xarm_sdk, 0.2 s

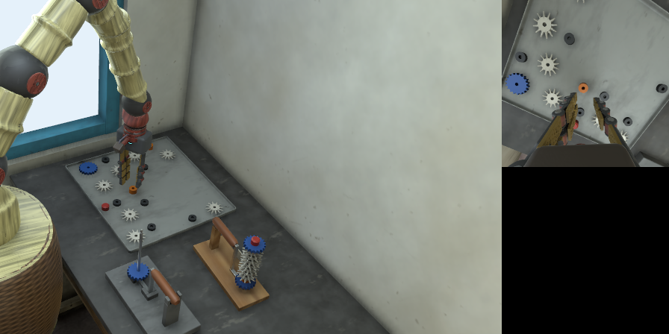R 497 164 76, -1 -2 -100, 56 -83 1, 35. Base. Camera -174 -1085 1295, 53 58 -62, 81 -56 17
arm.set_servo_cartesian([496.7, 164.2, 75.7, 179.6, 1.0, 33.9])
arm.set_gripper_position(222)
base.move(0.0, 0.0, 0.0)

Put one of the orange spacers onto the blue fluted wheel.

arm.set_servo_cartesian([501.9, 180.5, 61.8, 179.9, 0.6, 33.9])
